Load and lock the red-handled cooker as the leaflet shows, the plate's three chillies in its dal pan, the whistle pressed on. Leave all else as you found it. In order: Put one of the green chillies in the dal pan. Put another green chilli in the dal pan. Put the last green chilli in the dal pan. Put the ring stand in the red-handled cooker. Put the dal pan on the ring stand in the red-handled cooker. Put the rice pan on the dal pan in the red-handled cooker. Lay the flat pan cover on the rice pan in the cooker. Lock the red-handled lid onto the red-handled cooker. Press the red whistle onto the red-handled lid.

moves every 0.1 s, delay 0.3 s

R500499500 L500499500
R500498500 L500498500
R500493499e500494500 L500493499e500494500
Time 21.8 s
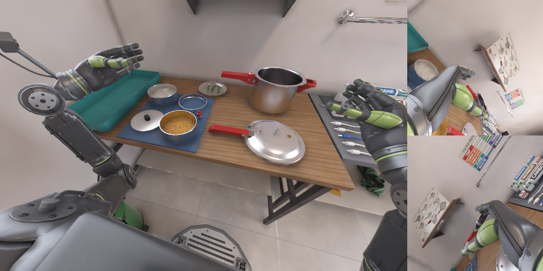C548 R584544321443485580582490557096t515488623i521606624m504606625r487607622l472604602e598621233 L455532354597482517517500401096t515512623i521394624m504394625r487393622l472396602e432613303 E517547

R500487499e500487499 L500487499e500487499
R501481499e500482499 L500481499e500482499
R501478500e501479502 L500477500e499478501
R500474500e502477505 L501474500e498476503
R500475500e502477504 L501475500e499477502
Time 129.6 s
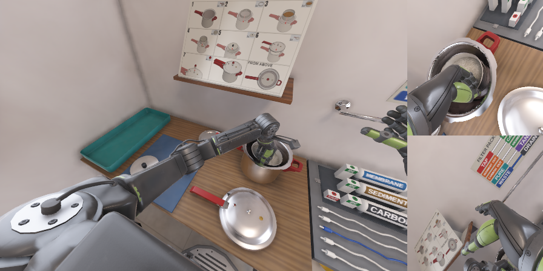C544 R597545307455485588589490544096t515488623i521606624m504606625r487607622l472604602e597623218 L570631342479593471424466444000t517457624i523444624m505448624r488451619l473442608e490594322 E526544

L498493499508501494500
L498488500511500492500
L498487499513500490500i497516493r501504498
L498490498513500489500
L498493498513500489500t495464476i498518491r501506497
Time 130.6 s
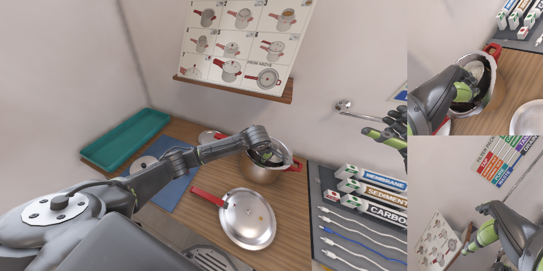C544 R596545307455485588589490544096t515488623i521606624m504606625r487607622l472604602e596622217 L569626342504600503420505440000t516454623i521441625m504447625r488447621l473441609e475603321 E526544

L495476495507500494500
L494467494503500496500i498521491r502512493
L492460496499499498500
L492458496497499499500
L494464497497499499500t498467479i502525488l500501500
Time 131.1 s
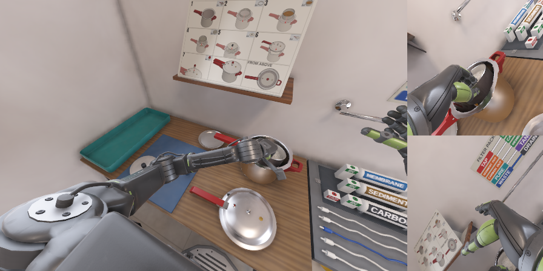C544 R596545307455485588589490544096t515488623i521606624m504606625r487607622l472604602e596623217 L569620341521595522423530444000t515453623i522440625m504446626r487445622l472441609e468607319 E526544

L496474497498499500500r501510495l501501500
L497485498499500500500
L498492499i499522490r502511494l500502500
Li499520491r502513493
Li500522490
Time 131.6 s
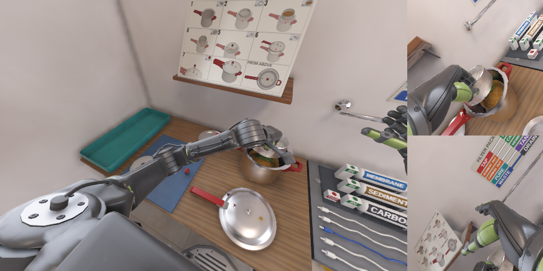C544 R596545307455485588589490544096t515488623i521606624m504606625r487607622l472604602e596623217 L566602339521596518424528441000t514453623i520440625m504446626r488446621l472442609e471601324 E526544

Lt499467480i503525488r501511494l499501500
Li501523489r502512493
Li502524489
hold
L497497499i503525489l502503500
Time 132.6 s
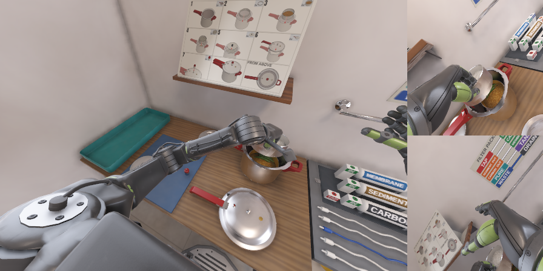C544 R596545307455485588589490544096t515488623i521606624m504606625r487607622l472604602e596623217 L564600339522596517424527441000t515454623i520440625m505446626r487447620l472444609e470600324 E526544

L449491498i499520491m500509495r502513492l500501500e455500499
L450497498i502524489r500509494l502500500
L450504498t495466479i496517492m500507496
L454515499
L459525499i499521490r501510493l500502500
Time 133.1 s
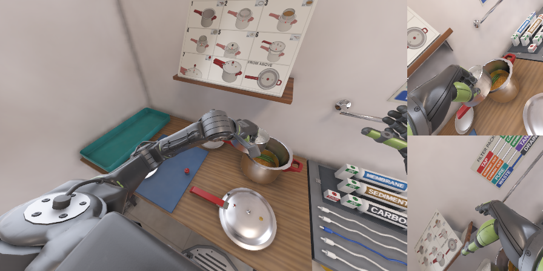C544 R596545307455485588589490544096t515488623i521606624m504606625r487607622l472604602e596622217 L541595339522596517425528441000t518454623i525440625m504448625r490448620l471446609e450600326 E526544

L468535498501500499500
L476540498i497520491
L481544495i495516493l499501500
L484545493
L488545491i497521491r501509494l498499500
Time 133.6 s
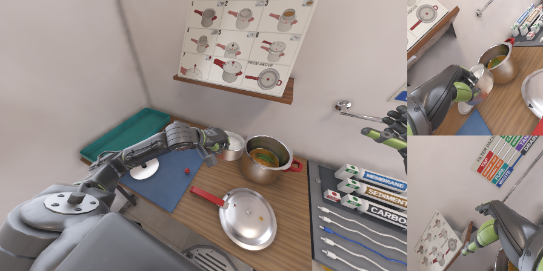C544 R597545307455485588589490544096t515488623i521606624m504606625r487607622l472604602e597623217 L518607338523596517425529441000t518454623i526440625m504448625r489447619l473446609e421602315 E526544

L491545491
L495539493
L497530495i500524489r500507495l501500500
L499522497i501525489
L500517499i499524490
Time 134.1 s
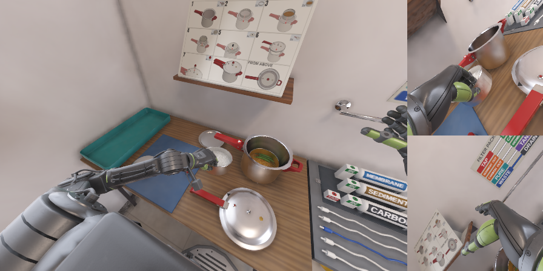C544 R597545307455485588589490544096t515488623i521606624m504606625r487607622l472604602e597623217 L510633335523596517425529441000t517453623i519438625m504448625r489448618l471446609e407605299 E526544

L500514499i495517493l500503499
L499512499
L499510499
L500508499501500500500i497520491r501508495l500501500
L500506499
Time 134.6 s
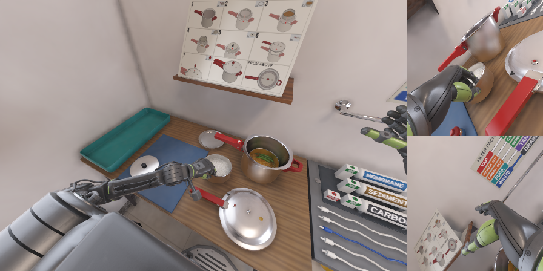C544 R597545307455485588589490544096t515488623i521606624m504606625r487607622l472604602e597623217 L510646335523596518425529441000t518454623i525440625m504448625r488446618l472445609e406609293 E526544

L500504499499500500500t496475486i498516493m501506497r500505497
L499502500t498491496i500505498m500502499r500501500
Lt500501500i501499500m500499500r500498501l500500499
Lt500503500i501497500m500497500r500496501l499497500
Lt499505500i501495500m500495500r500494501l499496500
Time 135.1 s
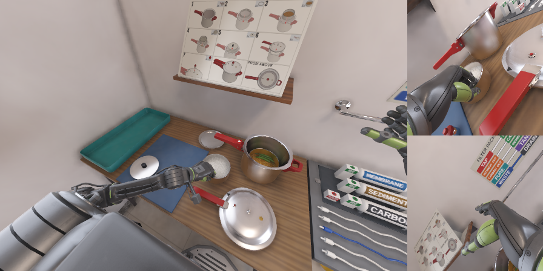C544 R597545307455485588589490544096t515488623i521606624m504606625r487607622l472604602e597623218 L510651335523596518424529442000t517453623i522440625m504448625r489448617l472445609e407611291 E526544

Lt498516501i499490500m500488500r499487502l499489500
Lt498517501i499490500r499490503l499489500
Lt499512501i499497500m500493500r499495502l501492500
Lt499504500i499504500m500499500r500500502
Li499508500r500501501
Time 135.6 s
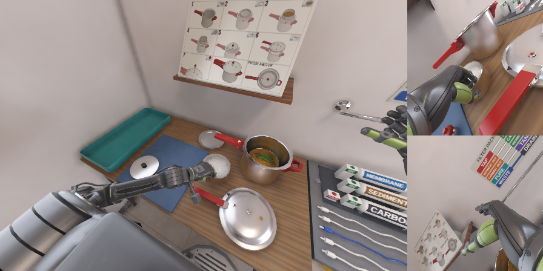C544 R597545307455485588589490544096t515488623i521606624m504606625r487607622l472604602e597623217 L510651335523596517424529441007t517460623i523433625m504441625r488440619l471440609e406610291 E526544

hold
hold
hold
L500499499
hold
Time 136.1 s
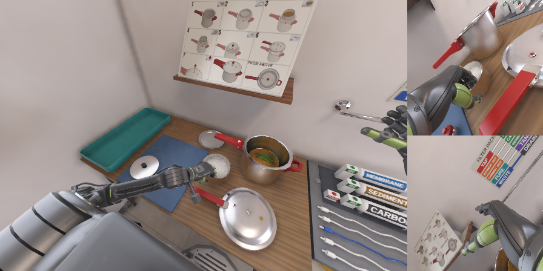C544 R597545307455485588589490544096t515488623i521606624m504606625r487607622l472604602e597623218 L510651335523596517424529441021t515471624i521434625m504435625r488435622l472432609e406610291 E526544

hold
hold
hold
L501499499
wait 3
L500492500
L500484500t500496500i500505500m500505500r500505500l500505500
L502475500
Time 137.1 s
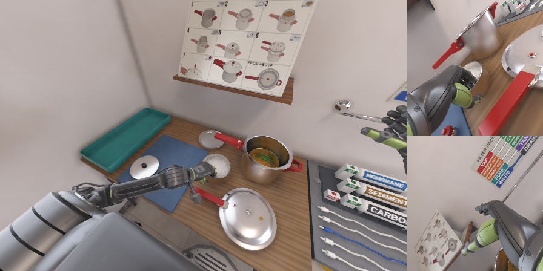C544 R597545307455485588589490544096t515488623i521606624m504606625r487607622l472604602e597623218 L510651335523596517424529441020t515471624i521435625m504435625r488435622l472432609e407611291 E526544

L506468501i500505500r500505500l500505500
L517463505498500502500t500497500i500506500m500505500r500505500l500505500
L530462509497500504500t500497500i500505500m500505500r500505500l500505500
L538464511497500504500t500497500i500506500r500505500l500505500
L541467512497500504500t500496500i500506500m500505500r500505500l500506500
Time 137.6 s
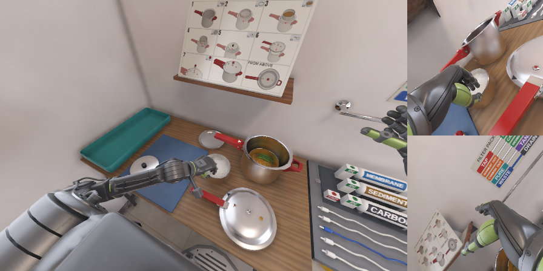C544 R597545307455485588589490544096t515488623i521606624m504606625r487607622l472604602e597623218 L512639335522596517424528441012t515467624i521441626m504440625r488440622l472438609e408609295 E526544

L543470512497500504500t500496500m500505500r500505500l500505500
L543472512497500504500t500496500l500504500
L544474512497500504500t500496500
L546478513498500504500t500496500
L547482514498500503500t500498500i500502499
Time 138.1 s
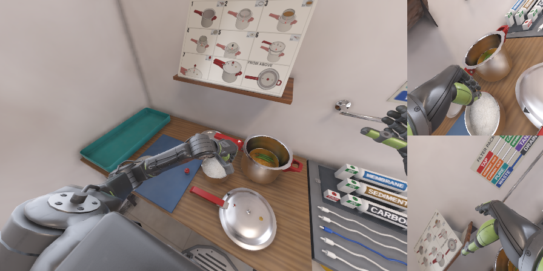C544 R597545307455485588589490544096t515488623i521606624m504606625r487607622l472604602e596623217 L533622342515598511423519440000t515462624i521448626m504448625r488448622l472446609e435612313 E526544

L548486514497500504500t501489496i500507497m501503499
L548495514496500504500t503474488i499515493m501507496
L545505513496500505500t502481491i499511495m501505497
L529522510494500508500t501492497i498506498m500502499
L512537505492500511500t501502501i496501500m500500501
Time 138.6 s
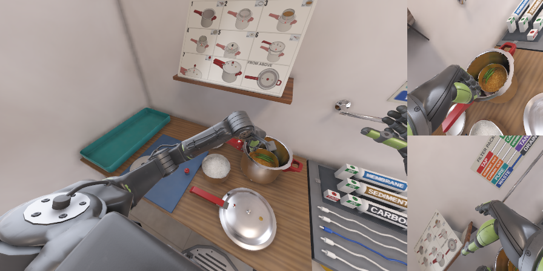C544 R597545307455485588589490544096t515488623i521606624m504606625r487607622l472604602e596623217 L559612349506600505421508439000t515458624i522449625m504450625r488449622l472447609e467603323 E526544

L501547502490500512500t501502501i498502500
L498547501490500512500t501501500
L497539500493500509500i500502499
L498529499497500504500t501499499
L497521498
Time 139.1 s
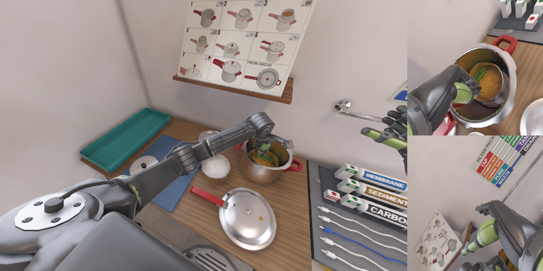C544 R596545307455485588589490544096t515488623i521606624m504606625r487607622l472604602e596623217 L569630352487599490422483440000t514457624i521449626m504450625r488449622l472447609e485597321 E526544

L496515498t501499499e496505499
L494508498
L493501498i500499500
L492499498
L492499497t501498499i501498500
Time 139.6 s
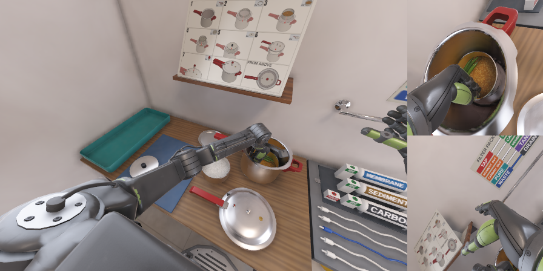C544 R596545307455485588589490544096t515488623i521606624m504606625r487607622l472604602e596622217 L568643352480597485423475441000t513459623i521452625m504451625r488449622l472447609e487598319 E526544

L493499497
L494499497
L494499498t501499500
L495499498t502492498i500502499m500502499
Lt504476489i498511494m500507496
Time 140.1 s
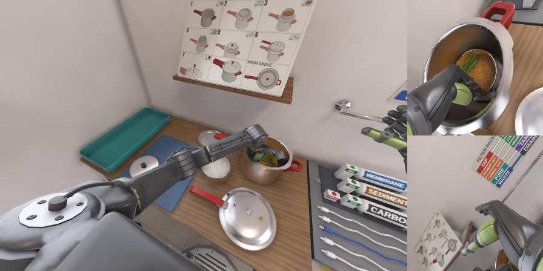C544 R596545307455485588589490544096t515488623i521606624m504606625r487607622l472604602e596622217 L565643350481597485423476441000t513459623i522452625m504451625r488449622l472447609e484601319 E526544

Lt505471485i498513492m501508495
L500498500t504479491i498508496m501505497r500503498
L502495501501500499500i498507496m501506497
L502481501503500496500t506479489i499512494m500509495r501504498
L501467500506500493500t506476486i496513493m500510494
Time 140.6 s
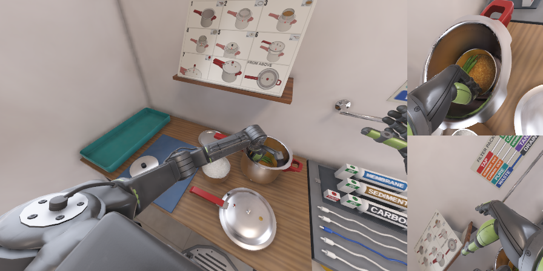C544 R596545307455485588589490544096t515488623i521606624m504606625r487607622l472604602e596622217 L564643350481597485423476441000t512454621i521454624m504450625r488449622l472447609e482601319 E526544

L499467500506500492500t506473484i495515492m501512494
L498476499504499494500t508470481i496517490m502513493r500501499
L498487499502500497500t507472481i498516491m502512493
L499495500t505479487i499512494m501510495r499500500
Lt504488493i500507497m503507497r500498501
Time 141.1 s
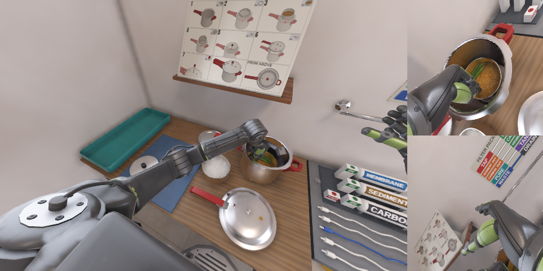C544 R596545307455485588589490544096t515488623i521606624m504606625r487607622l472604602e596622217 L565632351490599492421488439000t513450620i522455623m504448626r488453620l472447609e480601321 E526544

Lt502496497i502503500m500506498r500497502
L499498499t502503500i504498502m501504499r500497502
Lt499509502i501495502m500501500r499497502
hold
Lt499506501r500499500
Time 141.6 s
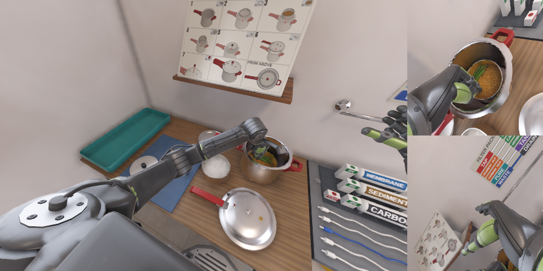C544 R596545307455485588589490544096t515488623i521606624m504606625r487607622l472604602e596622217 L565630351492599494421489439000t514450619i523455624m503449626r488452620l472447609e479601321 E526544

Lt499506501i501495502
Lt498506501i502495502
L498499500
hold
hold
Li500499500
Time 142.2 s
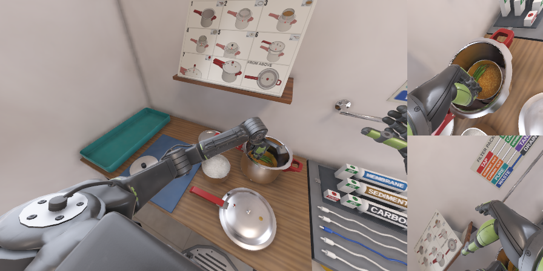C544 R596545307455485588589490544096t515488623i521606624m504606625r487607622l472604602e596622217 L565630350492599494421489439000t513454619i524452625m503450626r488449621l472447609e479601321 E526544

Lt500487494i498508497m501505497r500501499
Lt502472484i497516492m501510494r500503498
L498494499501500498500t502476487i498510495m501508495r500502499l500499500
L498486499504500495500t501492496i501500500m500502498r500496501l500496500
L498476500507500492500t501510502i504487504m501496499r499490502l500494500
L497468499509500488500t499518504i502481505m501494499r500489501l500494500
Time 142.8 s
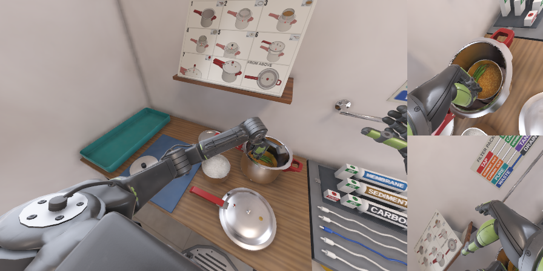C544 R596545307455485588589490544096t515488623i521606624m504606625r487607622l472604602e596622217 L565630351492599494421489439000t511454619i522455624m503449626r488451620l472447609e479601321 E526544

L490468496510496488500t499522504i501480504m501489500r500489500l500492500
L479473491508490491500t501515503i501487501r500492500l500492500
L467484486505486495500t502507502i499494499m501494500l500493500
L457497482504484497500i498498499
L452509480504483498500t502499501r500499500e467518489
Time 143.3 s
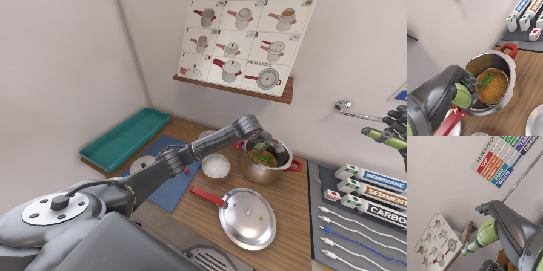C544 R596545307455485588589490544096t515488623i521606624m504606625r487607622l472604602e596622217 L564617350508599507423511438010t510466621i524441627m503441625r488440621l473440609e472603322 E526544

L452518480503482498500t502499501i498500500
L456526481503483499500i499500499
L460533482503484499500
L465537484503484499500
L470538486503485499500t501499501
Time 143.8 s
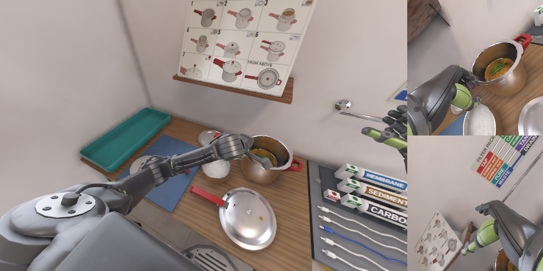C544 R597545307455485588589490544096t515488623i521606624m504606625r487607622l472604602e596622217 L542617342512597519446522419023t513472623i522435626m504435625r487435621l473433609e456612317 E526544

L477534489502488499500
L484527492502491499500t502499501i499501500e487507484
L491517495501494500500
L496507498500497500500t501500500
hold
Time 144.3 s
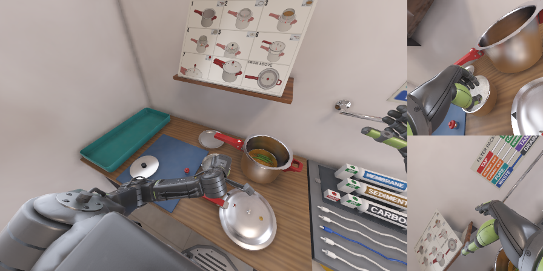C544 R597545307455485588589490544096t515488623i521606624m504606625r487607622l472604602e597622218 L525636335509596527470528409022t514472624i522435625m504435625r487435621l473433609e441622302 E526544

hold
L499499499
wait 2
L499505499
L498511499
L498517499
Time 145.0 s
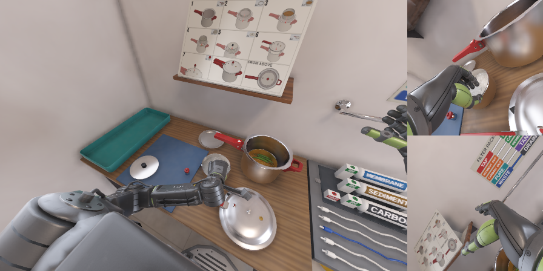C544 R597545307455485588589490544096t515488623i521606624m504606625r487607622l472604602e597622218 L523640333507596528476529407021t515471624i521436625m504435625r487435621l473433609e439623300 E526544

L499520499
L499516499
L499511499t500495500i500505500m500505500r500504500l500505500
L499507499
L499504500t500495500i500505500m500505500r500504500l500505500
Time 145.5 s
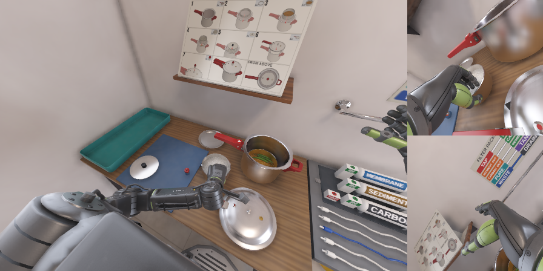C544 R597545307455485588589490544096t515488623i521606624m504606625r487607622l472604602e597622218 L522648333507596528476529407021t515471624i521436625m504435625r487435621l473433609e437624298 E526544

Lt500495500i500506500m500505500r500505500l500506500
L500500499t500495500i500501500m500505500l500505500
Lt500495500m500505500r500505500l500506500
Lt500495500i500499499m500506500r500505500l500506500
Lt500495500r500505500
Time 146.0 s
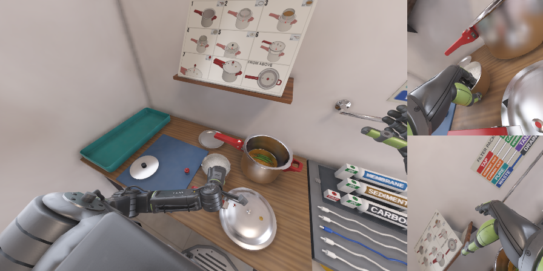C544 R597545307455485588589490544096t515488623i521606624m504606625r487607622l472604602e597622218 L522651334507596528476529407009t515465625i521441626m504441626r487441621l473440609e436624296 E526544

Lt500492497i500506498m500503498r500505500
Lt502476489i499516495m501506496
Lt505463478i499524490m501509494
Lt505462475i499526487m501508495
Lt503465478i500527487m501508496l501503499
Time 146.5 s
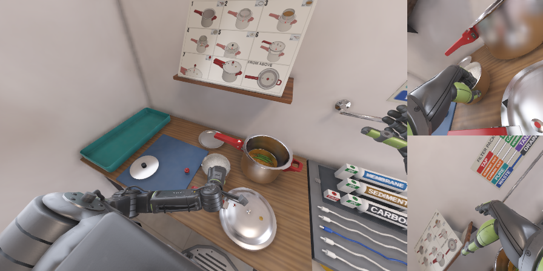C544 R597545307455485588589490544096t515488623i521606624m504606625r487607622l472604602e597622218 L523651334507596528476529407001t516459624i521440625m504447625r487448622l473447610e437624296 E526544

L499498500t500469480i500528486l501504498
L499494500t499470481
L499488500l501503499e501497505
L500478499501501500500e503495509
L500468498501502500500t497469480l502503499
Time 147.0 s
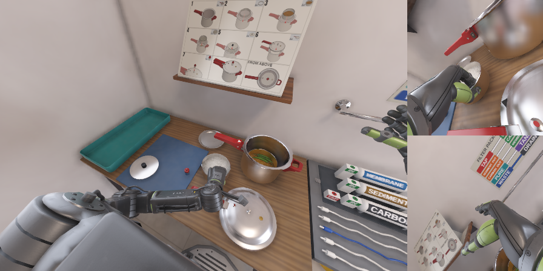C544 R597545307455485588589490544096t515488623i521606624m504606625r487607622l472604602e596622218 L523651333507596528476529407000t521453622i520442625m505449623r487449621l473448609e436624296 E526544

L502458498500504500500
L504449498500506500500
L506446497501507500500t495469480e518491521
L508448497501507500500e523489523
L512450498501507500500e528487523
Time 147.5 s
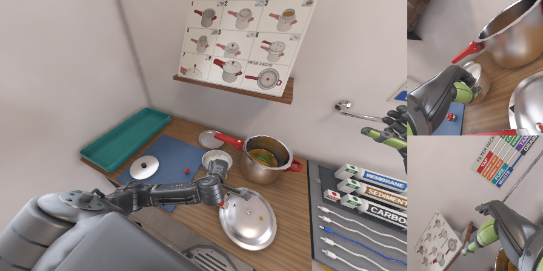C544 R597545307455485588589490544096t515488623i521606624m504606625r487607622l472604602e596622217 L523636333509596526471528408000t521453622i521442625m505449624r487449621l474448609e438623300 E526544

L516451499501508500500t494470481l502504498e533485522
L522455501501509500500e535483521
L529461503501511500500e536482519
L537470505502512500500e534482516
L543479507502514500500t492470481m499506497l502502499
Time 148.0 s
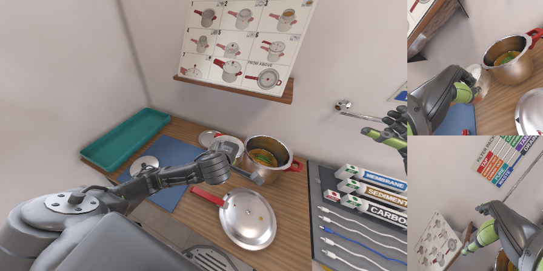C544 R597545307455485588589490544096t515488623i521606624m504606625r487607622l472604602e596623217 L530610332513596525459528413000t521453622i521442625m505449624r487449621l474448609e452616312 E526544

L546488508501515500500e521481513
L546496509501515499500e514479514
L542504508501514499500e507479515
L536510508501513499500t491471482e504485510
L526511507501511499500e503494504
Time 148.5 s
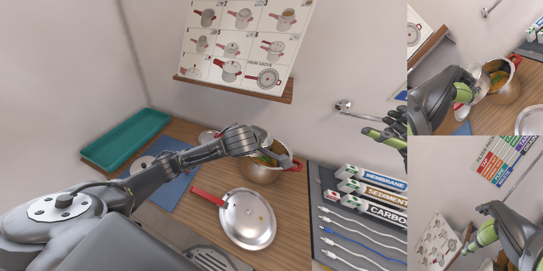C544 R596545307455485588589490544096t515488623i521606624m504606625r487607622l472604602e596623217 L553599335517596521438527426000t521453622i521442625m504449624r487449621l475447609e469606320 E526544

L517509504501508499500e501500500
L508505501501505499500e500501499
Le499501499
hold
L498498500
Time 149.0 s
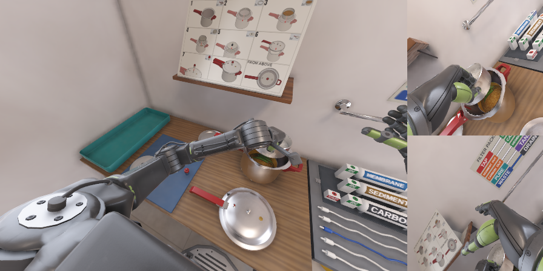C544 R596545307455485588589490544096t515488623i521606624m504606625r487607622l472604602e596623217 L569604339520597517424526440000t520453622i521442625m504449624r487449622l475446609e473600324 E526544

Ll500504498
hold
hold
L499503500
L498509501501500499500
L498516501500500499500
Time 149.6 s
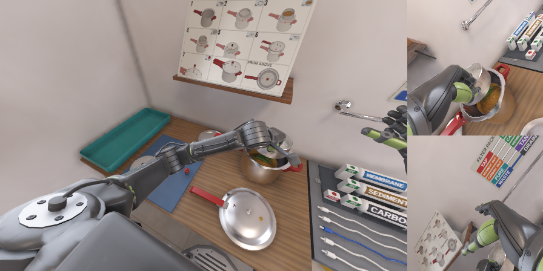C544 R596545307455485588589490544096t515488623i521606624m504606625r487607622l472604602e596623217 L569605339521596516424526441000t520453622i520442625m504449624r487449621l475446609e473600324 E526544

L498520502
L498523503500500499500
L498523503499500500500
L499519502498500501500
L499514502498500501500
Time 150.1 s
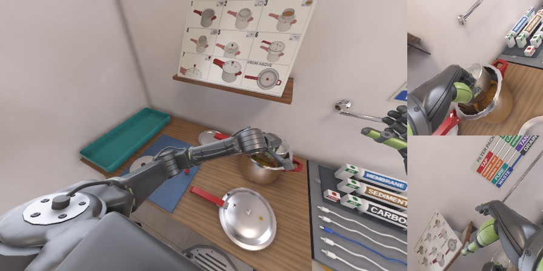C544 R596545307455485588589490544096t515488623i521606624m504606625r487607622l472604602e596623217 L569613340521597515424526441000t520453622i520442625m504449624r487449621l475446609e470603322 E526544

L500509502498500501500
L501507502497500502500
L501504501498500501500
L500502501498500501500
L499502501494500505500
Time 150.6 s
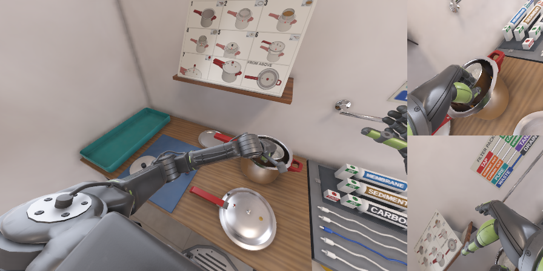C544 R596545307455485588589490544096t515488623i521606624m504606625r487607622l472604602e596622217 L570624341518598509423520439000t520453622i520442625m504449624r487449621l475446609e469607320 E526544

L498502502489500508500e513487507
L499504502487500508500i498528485l499503499
L499504501488500508500
L499504500491500507500
L499502500493500505500t492469480i498527486
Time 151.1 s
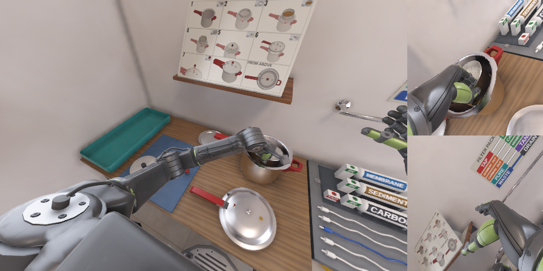C544 R596545307455485588589490544096t515488623i521606624m504606625r487607622l472604602e596623217 L570626342509600496422504438000t519454622i520442625m504449624r487449621l475448608e473604321 E526544

L498501500
hold
hold
hold
L499500499497500502500
